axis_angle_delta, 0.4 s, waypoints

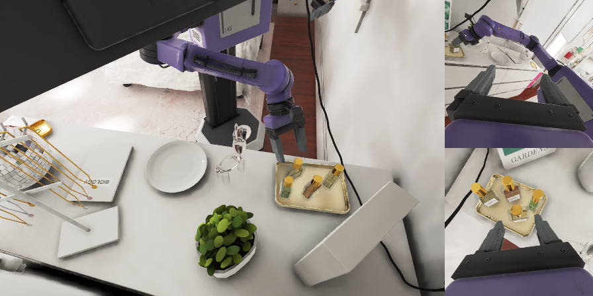R 696 -216 98, 57 -6 -82, -10 -100 0, 64. L 347 107 291, 10 -99 -7, -93 -11 35, 94. Camera 918 -541 619, -53 27 -80, 53 85 -7

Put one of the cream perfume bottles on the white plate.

right position: 2.3 -0.2 -3.4; rotation: -0.06 -0.25 0.97 0.5
left position: 0.0 0.0 0.0
